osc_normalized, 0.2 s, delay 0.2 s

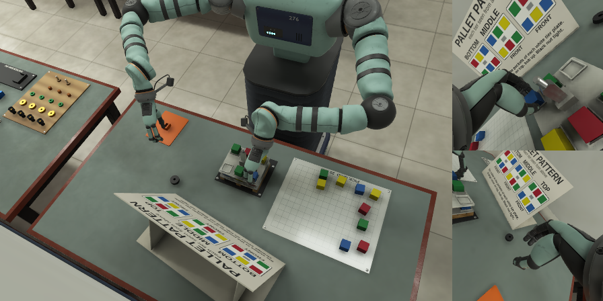R 560 -249 149, -5 14 -99, 94 33 0, 38, tips 12 13 105, 18 64 105, 3 64 105. L 555 68 75, 0 0 -100, -100 -1 0, 22, tips 12 -21 104, 18 -56 106, 4 -56 106. Base. Camera 1024 313 1008, -46 -32 -83, -43 89 -11

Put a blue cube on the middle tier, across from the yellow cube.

[0.000, 0.000, 0.000, 0.000, 0.000, 0.000, 0.04, 0.000, 0.000, 0.000, 0.000, 0.000, 0.000, 0.000, 0.000, 0.000, 0.001, 0.003, 0.037, 0.000, 0.000, 0.000, 0.24, -0.001, 0.033, 0.000, -0.002, -0.029, 0.000, 0.000, -0.024, 0.000, 0.000, 0.000, 0.000]
